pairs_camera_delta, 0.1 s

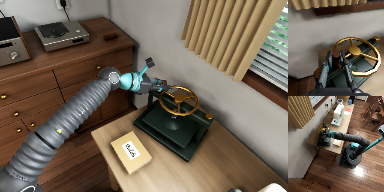R 82 -43 726, 84 6 54, 35 69 -63, 19. Camera 721, 6 -69 -72

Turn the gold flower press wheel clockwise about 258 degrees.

position x=+24 y=-14 z=+15 rotation rx=+0.0 ry=-0.1 rz=-0.3 grip=-19
